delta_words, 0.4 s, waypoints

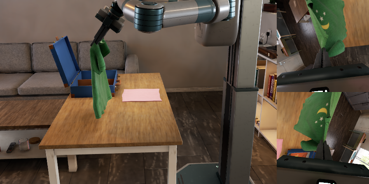R -228 245 1724, -60 80 -11, -77 -60 -20, 3. L -221 245 1475, -60 80 8, 78 60 -16, 3. Base. Camera 701, -1 32 95, 100 2 0

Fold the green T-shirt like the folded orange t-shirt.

R left 55 down 11 near 2 tipaway 9 ccw 11 tipright 5 close 3 L left 55 down 11 tipnear 9 cw 11 tipright 5 close 3 B500500500
